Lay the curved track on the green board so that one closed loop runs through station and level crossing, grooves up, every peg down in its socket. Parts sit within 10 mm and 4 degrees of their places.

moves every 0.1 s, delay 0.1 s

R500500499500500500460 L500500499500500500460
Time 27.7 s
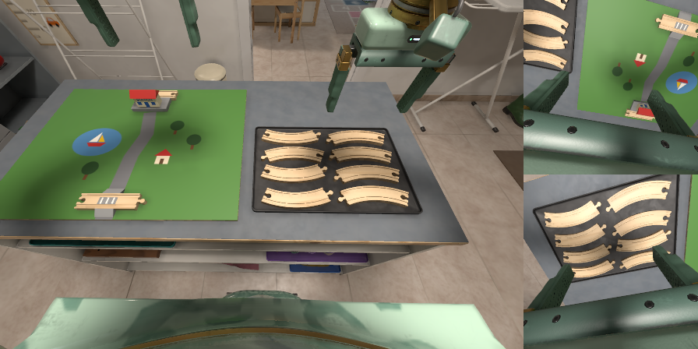C559 R542557322500600501400500500110e607508289 L459537330500600500400500500110e402497289

R502502500500504500460 L505504500500504500460
R505504500500510500460 L513510501500510500464
R510509501500520500486 L527520504500519500500
R515515501500531500500 L540531506500529500500
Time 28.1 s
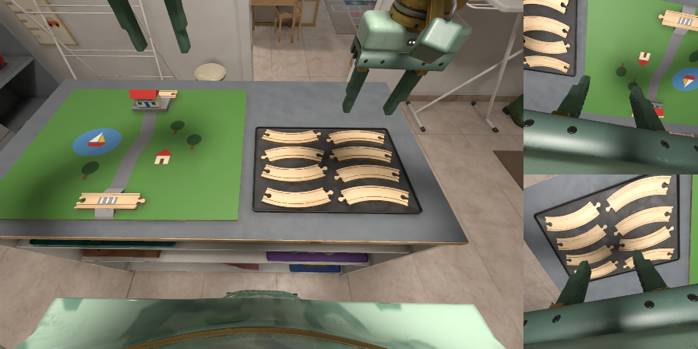C559 R544558322500600501400500509056e608509289 L463539331500600500400500510056e403499291

R518519502500537500500 L549539507500535500500
R519519503500539500500 L552541507500537500500
R519519502500540500500 L552541507501538499500
R518519501500540500500 L551540507501538499500e542545521
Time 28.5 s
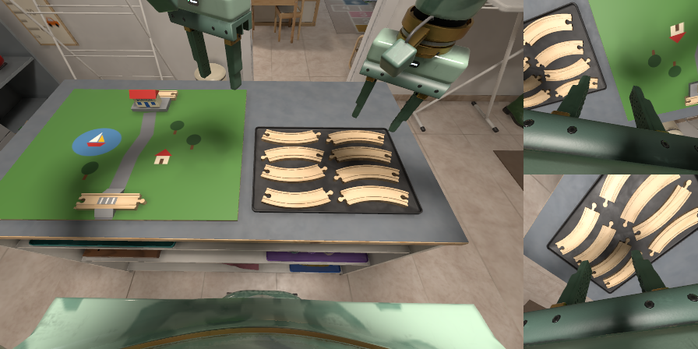C559 R552567323500600500423500564056e614516286 L485557335499600500421500562056e420514305

R518518502500540500500 L550540506501538499500
R517517502500539500500 L549539506500537500500
R515514501500533500500 L541533505501532500500
R510510500500523499500 L528522504501523499500
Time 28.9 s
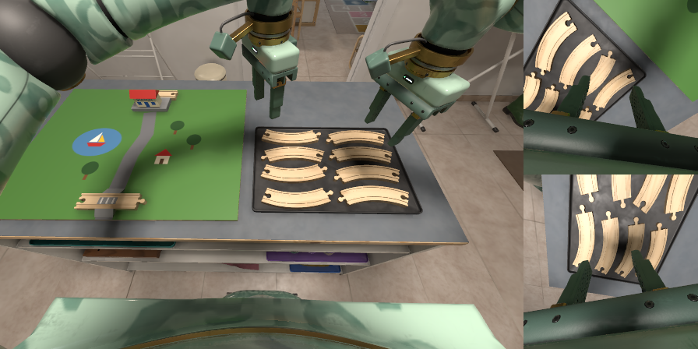C559 R558574324500600500463500593056e618521283 L503572337499600499458501591056e435528309

R505505500500514499500 L514512502501514499500
L505504501
hold
hold
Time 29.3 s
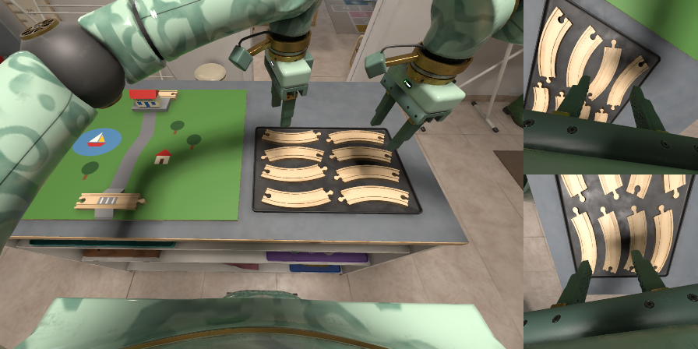C559 R560576324500600500480500598056e619523282 L509576338500600500474500596056e443535310

hold
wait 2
R499499499 L499499499
hold
hold
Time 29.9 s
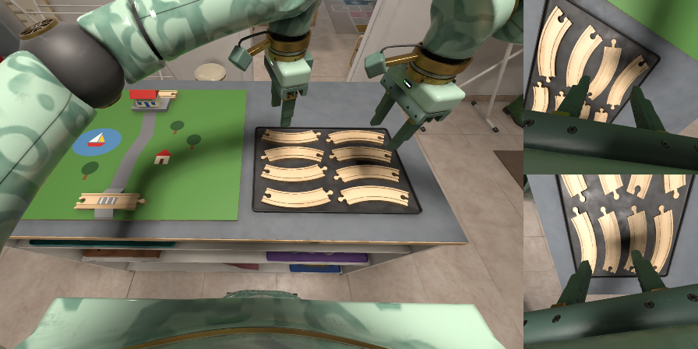C559 R560576324500600500479500598056e619523283 L508576338500600500473500596056e443534310

L500499500
hold
R500500499 L500500500500501500500
R500506500e501509501 L500506500e498499502
R500515500e502520504 L500515500e496500505
R500524500499500500500e503528505 L500524501499500500500e495505507
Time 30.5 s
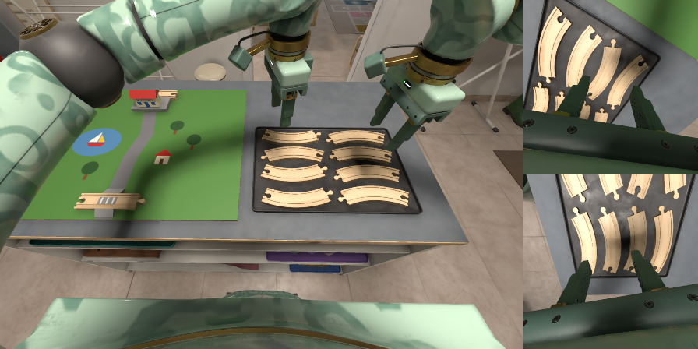C559 R560576324500600500479500598056e619524283 L509576338500600500474500597056e443534310

R500527501e504529505 L500527501e496509508
R500524500e504527505 L500524499e496511508
R500522499e504527505 L500521498e496511508
R500516499e504525504 L500515499e496508507
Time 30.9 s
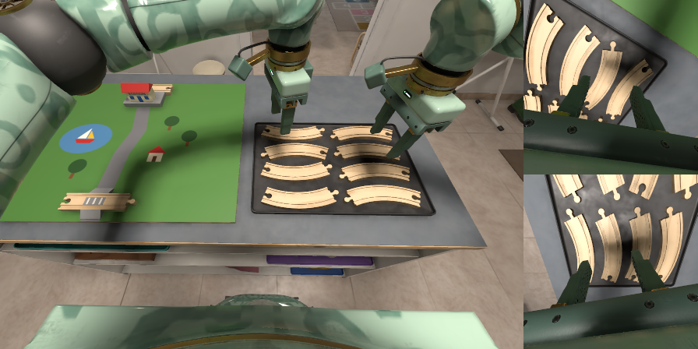C559 R560578320500600499479501598056e620526281 L508578334500600499474501597056e441528309

R500508498501500500500e503519503 L500507499501500500500e497502505
Le498497502
L500498498
hold
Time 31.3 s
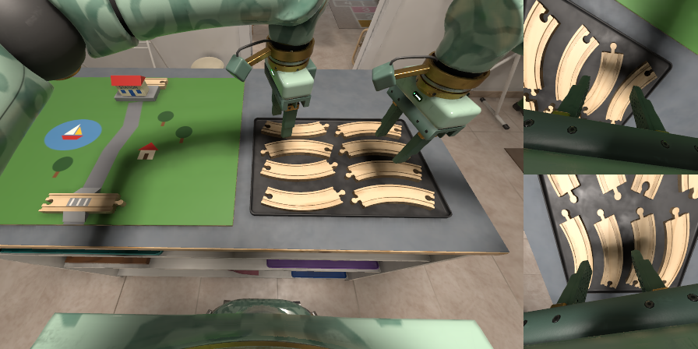C559 R560575316500600500479500598056e622527278 L508575330500600500474500597056e440522307

hold
R500504500 L500504500
R499520501500501500500 L500520499
R499536502499502501500 L500536499500501500500
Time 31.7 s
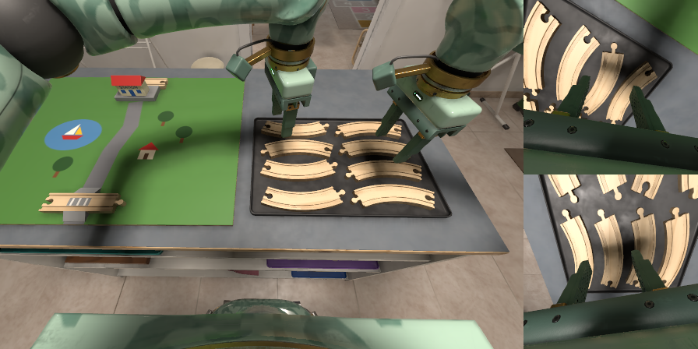C559 R560576316500600500479500598056e622529279 L509576330500600500474500597056e440524307

R500541501 L500541499
R500533500500501500500 L500533500
R500518498 L500518499
hold
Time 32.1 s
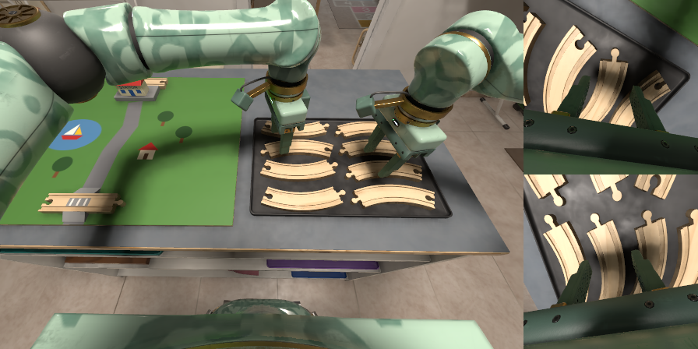C559 R560590316500600499481501598056e622534279 L509590330500600500475500597056e440532308

R500500500
hold
R500500500500500500495 L499501499500500500494
R500504499 L499504499
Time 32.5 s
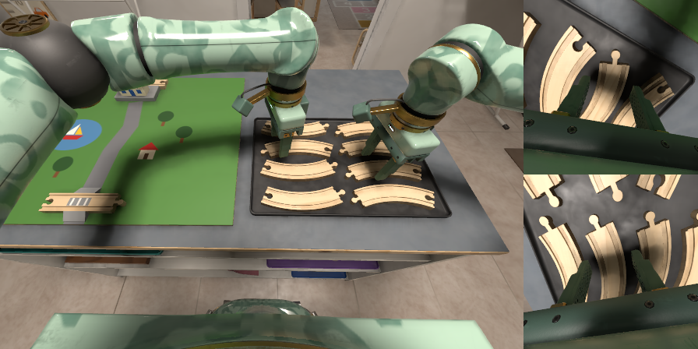C559 R560592317500600499481500598056e622535279 L509592330500600500475500597056e440533308

R499509499501499500500 L500508499
R499511499 L501511499
R500510500 L500510499500501500500
R500506500 L500506500
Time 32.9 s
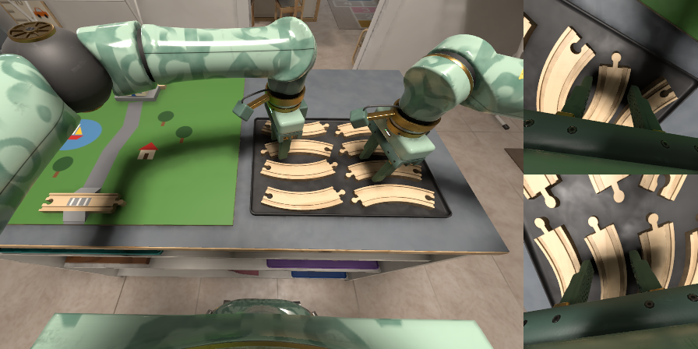C559 R560596317500600500480500598051e622537279 L509595330500600500475500597050e440536308

R500503499500500500460 L500503500500500500460
R500501499500500500460 L500501499500500500460
R500500499500500500460 L500500499500500500460
L500499500500500499490
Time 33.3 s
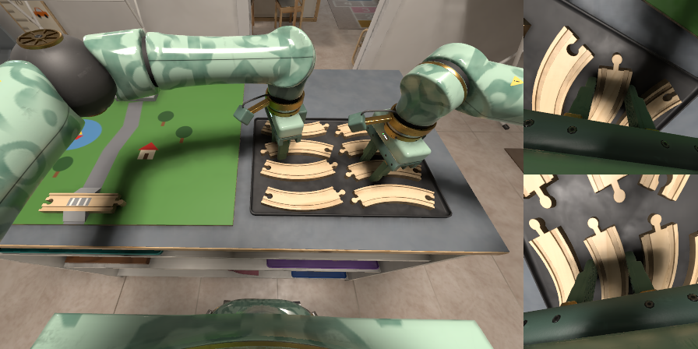C559 R560597317500600500480500598040e622537279 L509597330500600500476500597039e440536308

R500499500 L500498500500500499490
R500496500 L499495499500500500490
R500492500 L500489499
R500485499 L500481499
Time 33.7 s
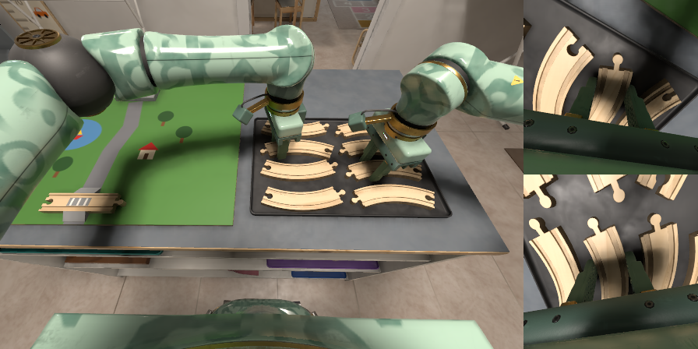C559 R560596317500600500480500598040e622537279 L509596330500600500476500597039e439536308

R500480499 L500474500
R500477499500502500500 L499471499
R500478500500504500500 L498472497
R500478502500505500500 L495473493
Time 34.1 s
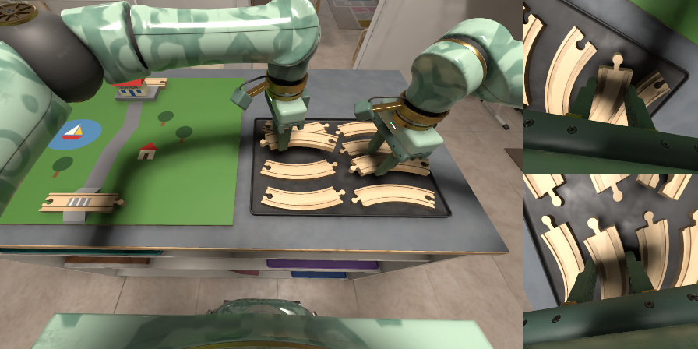C559 R560588317500600500482500598040e622533278 L508585330500600500476500597039e439528308

R499477504500506500500 L493474490
R499479507500506500500 L489478486
R499481511500507500500 L486482482500501500500
R500484514500507499500 L485488479500506500500
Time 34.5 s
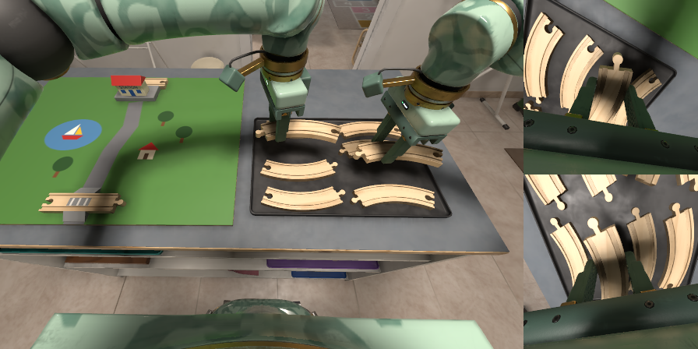C559 R560580318499600500489500599040e621530279 L506576326500600500476500597039e436522307

R499486516500506499500 L484492477499514500500
R499489519500506500500 L483496477499528500500
R499491521500507500500 L482498477500540500500
R500495521500507500500 L483499477500546500500
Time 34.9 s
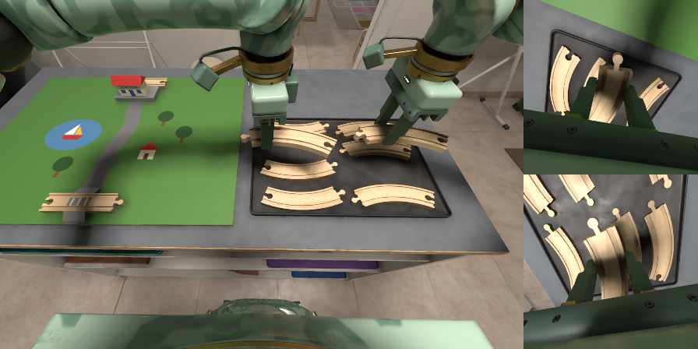C559 R559574325500600500499500600040e618527283 L499573317500600500497500600039e427520306

R499497521501506500500 L483499476500549500500e485521500
R499498521501506500500 L483500476500549500500
R499498522501506500500 L483500477500549500500
R500498522500507500500 L483499477500549501500
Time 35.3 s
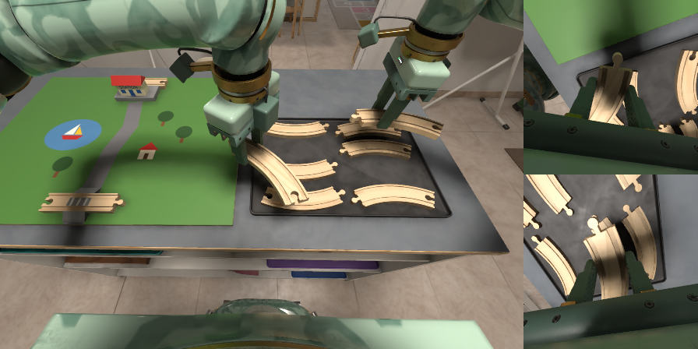C559 R559573334500600500508500600040e614526287 L492572307501600500561499579039e420528305

R500499521500507500500 L483499476500549501500
R499499521501506500500 L483500476500549500500e489519497
R499499521501506499500 L483500477500549500500e490521497
R499499522500507499500 L484500478500549500500e490512496
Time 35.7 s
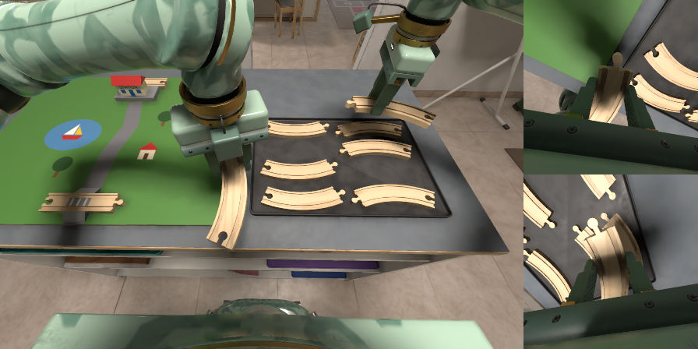C559 R559573344499600500518500598040e609526291 L485572298500600500598500521039e415534304

R499499522500507500500 L486499481500549500500e490502496
R499499521501506500500 L490499486500549500500e493501497
R500500521501506500500 L495500492500549500500e496500499
R500499522501506500500 L498500496500549500500e499500499
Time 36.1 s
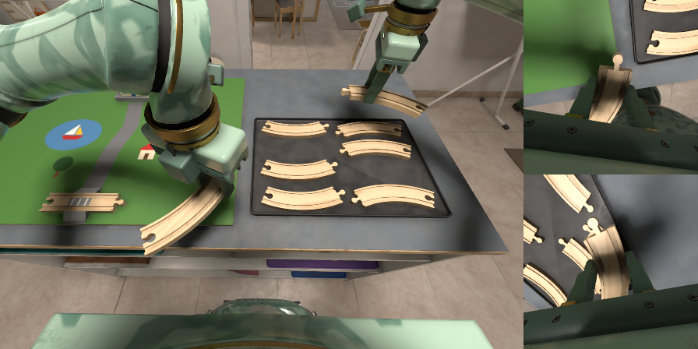C559 R558573354500600500528500596040e601525297 L479572290501600500582500443039e411538303

R500499522500507500500 L499499499500548500500e500499499
R499498522500507500500 L500499499500549500500e500499500
R499499521501506500500 L500500499500549500500e500500501
R499499521501506499500 L500500500500549500500e500501500
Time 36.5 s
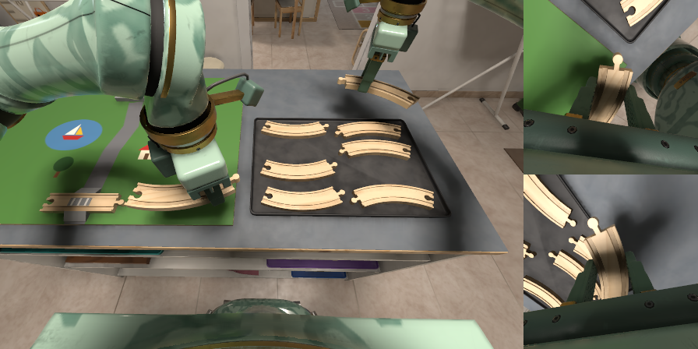C559 R558573362499600499536501593040e594525300 L479573289500600500535500406039e410538303

R499499520501506499500 L500499500500547500500e500501500
R499499515501505500500 L500499499500537500500e499498500
R500500509500503500500 L500499499500525500500
R500499504500502500500 L500499500501513500500
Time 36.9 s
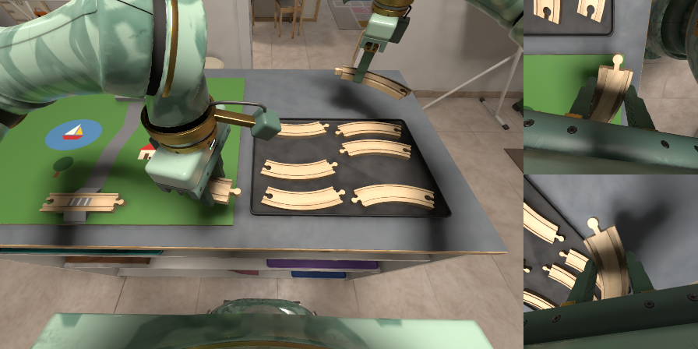C559 R558573371500600500544500590040e585525304 L479573289500600499468499405039e411537302

hold
hold
hold
hold
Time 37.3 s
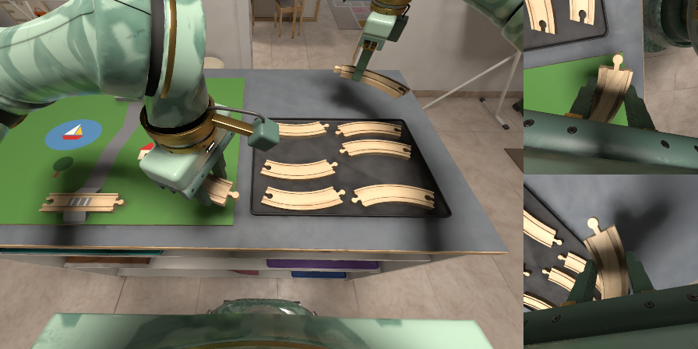C559 R557573371500600500546500589040e584525304 L479573289500600500461500408039e411538303

B502506503
B505516509
B508528516
L497500500 B510539522
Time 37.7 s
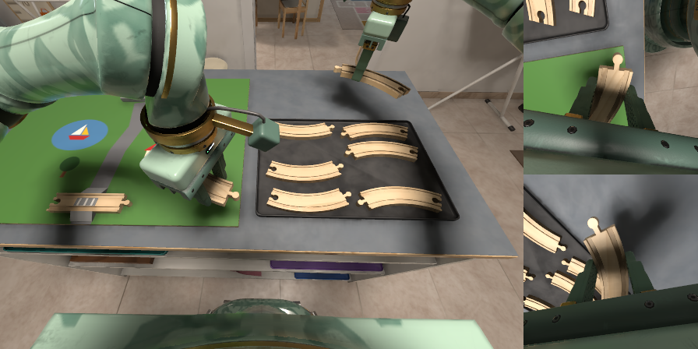C559 R557573372499600500546500589040e585525303 L479573289499600500461500408039e412538303

B513548526
B515555530
B516561534
B517565536
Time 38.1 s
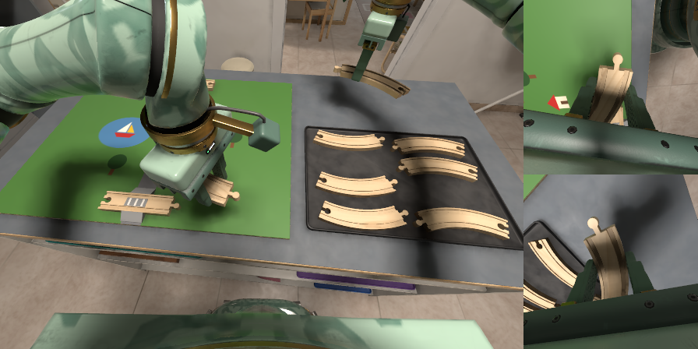C559 R557573371500600500545500589040e588525302 L479573289500600500461500408039e415538303

R499498499 B517567537
B517565536
B516562534
B515556531
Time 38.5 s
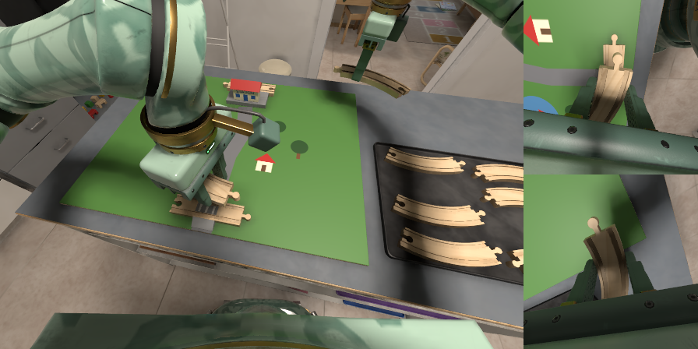C559 R558572371500600500545500589040e589525302 L479573289500600500461500408039e416538303

B513549527
B511538522
B508528516
B505517510
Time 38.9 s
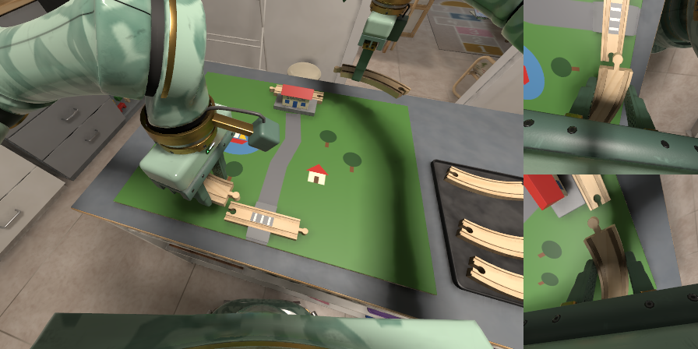C559 R558572371500600500545500589040e584525304 L479573289500600500461500408039e411538302

hold
hold
hold
hold
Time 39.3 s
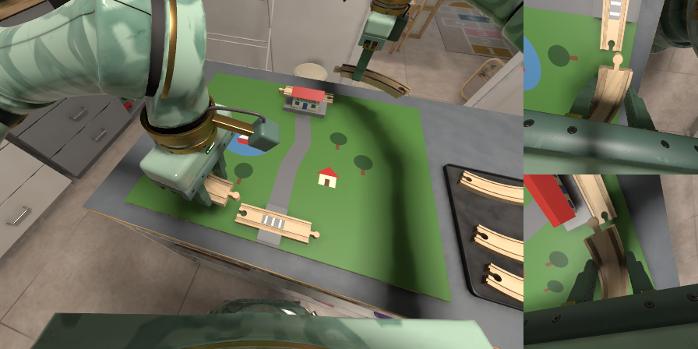C559 R558572372500600500546500589040e584525304 L479573289500600500461500408039e410538303

hold
R502510500501501499500 L500511502
R505522501501501498500 L502524504500499500500
R505535502501501498500 L501536504
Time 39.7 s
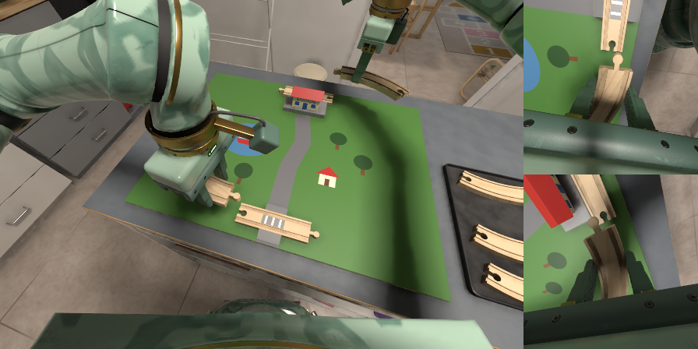C559 R558575372501600501546499589040e584526304 L479576290500600500461500408039e411540303

R502540501 L500541502
R501533499501501499500 L499534499
R500520499 L500521499
R500509499 L500510499
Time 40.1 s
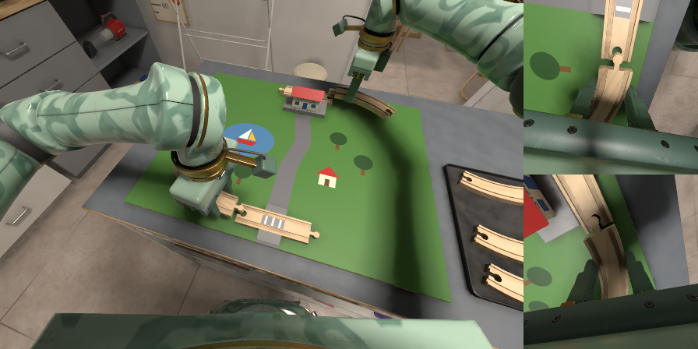C559 R559589372503600502547497588040e586534304 L480590291500600500462500407039e410554300

L500503499
hold
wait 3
R501498499 L501499499
hold
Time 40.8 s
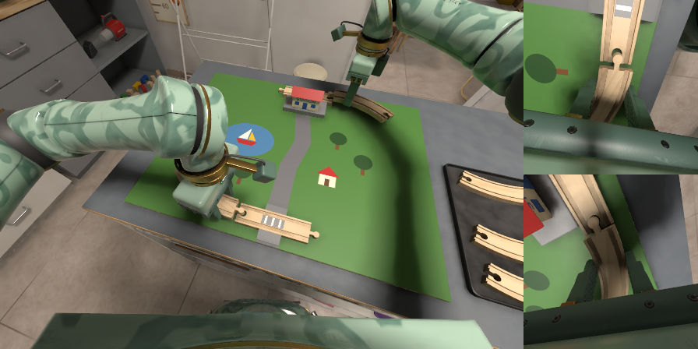C559 R559591372503600502547497588040e586535304 L480592291500600500462500407039e410556299

hold
hold
R500501500 L500500500
R500502500 L501501500
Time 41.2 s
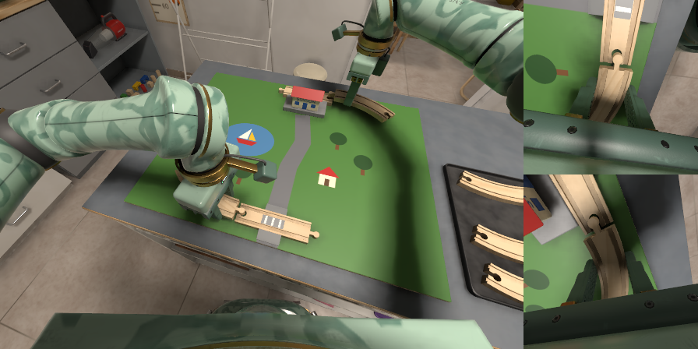C559 R559591372503600502547497588040e586535304 L480592291500600500462500407039e410556299

R499503499 L501503500
R499504499 L500504499
R500506499 L499505499
R500507499 L500506499
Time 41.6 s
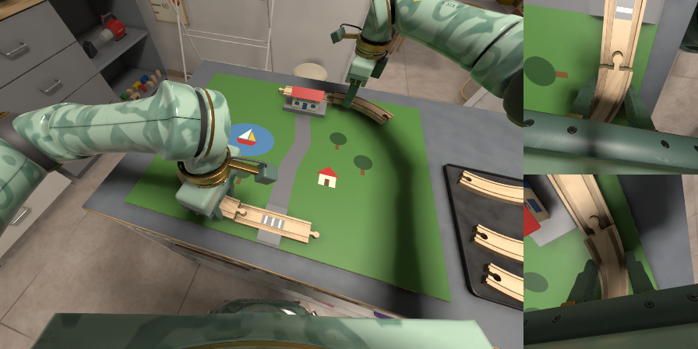C559 R559593372503600502547497588040e586536304 L480593291500600500462500407039e411557299

R500507500 L500508499
R500505500 L500507499
R500503499
hold
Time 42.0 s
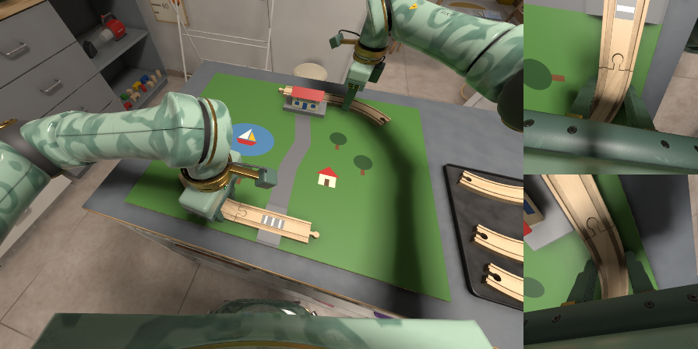C559 R559596372503600502547497588040e586537304 L480596291500600500462500407039e410560298

hold
R500501499499500500516 L499501500500500500517
hold
hold
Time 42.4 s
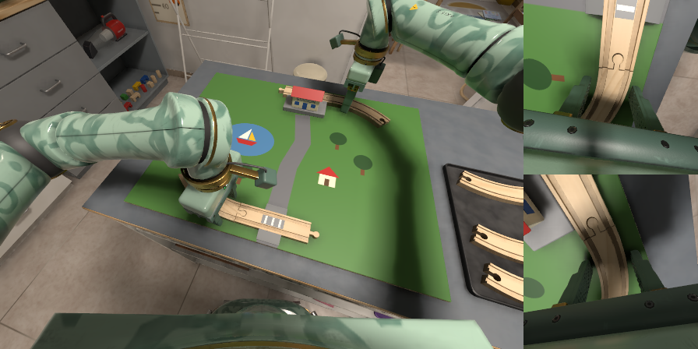C559 R559596372502600501547498588056e586538304 L480596291500600500462500407056e410560298

hold
R500494499 L501494499
R500487500 L500484499e502488505
R500476499500497500500 L503468500500497500500e506471511
